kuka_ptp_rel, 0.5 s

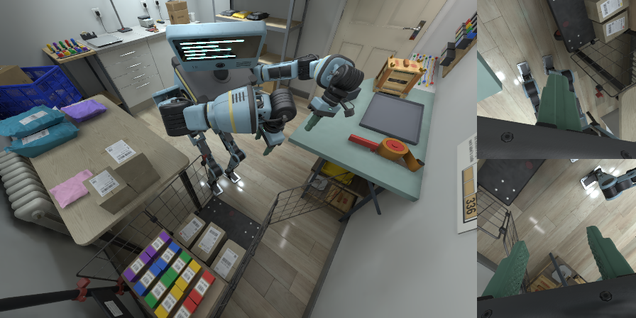R joints 151 18 -101 70 129 -105 162, 528 -98 1022, -27 3 -96, -91 30 27, 65. L joints 144 22 -91 62 -56 99 -156, 590 111 1030, -16 -33 -93, -34 -87 36, 0. Torso joints 295. Base. Camera 822 -458 1490, -49 40 -77, 65 76 -2

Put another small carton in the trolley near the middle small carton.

R: PTP_REL {A1 0.04, A2 0.24, A3 0.02, A4 0.28, A5 0.01, A6 0.06, A7 0.03}
L: PTP_REL {A1 0.06, A2 -0.08, A3 0.01, A4 0.09, A5 0.00, A6 -0.03, A7 0.16}
L: GRIP(0.3)
SET_base({forward -6.6, left -5.5, turn_left -2.81})
